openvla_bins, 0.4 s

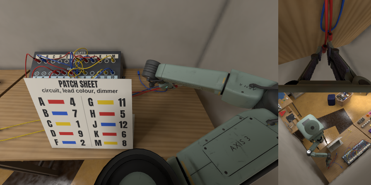R 197 -41 630, 59 20 78, -17 -92 36, 15. Base. Head -2 47. Camera 1312, 0 -68 -73

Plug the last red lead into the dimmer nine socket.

122 77 75 180 120 136 0 128 128 128 128 128
